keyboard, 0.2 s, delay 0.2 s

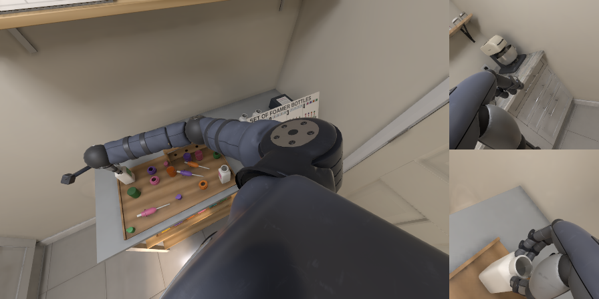R -463 579 302, 0 100 0, -73 0 68, 25, tips 15 26 124, 24 65 125, 6 66 125, -10 41 58, -21 39 52. L -553 317 -188, -33 94 10, 90 34 -26, 96, tips 15 12 123, 21 -106 124, 4 -106 125, -13 -107 122, -28 -104 102. Base. Head -54 55. Camera 703, 0 82 57, 100 0 0

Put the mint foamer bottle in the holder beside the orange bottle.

R> r47 w1 e1 x15 thumb 1 2 0
